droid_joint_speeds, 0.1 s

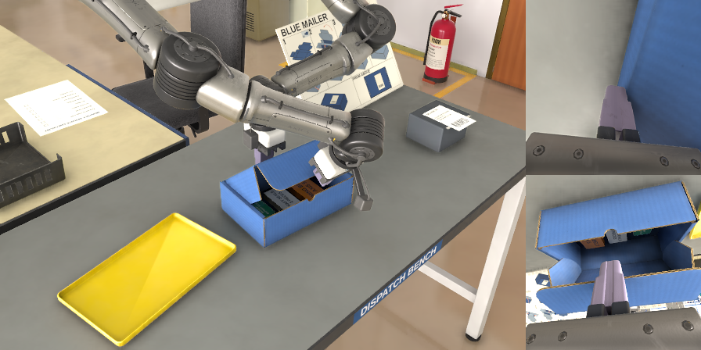R joints 67 -1 -96 47 104 -92 -130, 494 30 978, -57 3 -82, -4 -100 0, 0. L joints 45 24 -98 111 45 -83 0, 286 41 901, -5 0 -100, 100 -5 -5, 0. Torso joints 530. Base. Camera 1162 -639 1648, -65 50 -58, 62 78 -2

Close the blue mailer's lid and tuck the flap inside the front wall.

[-0.11, 0.02, -0.02, 0.07, -0.08, 0.10, 0.05, 1.00, 0.03, -0.04, 0.15, -0.23, 0.64, -0.01, -0.32, 1.00, 0.000, 0.000, 0.000, 0.00]
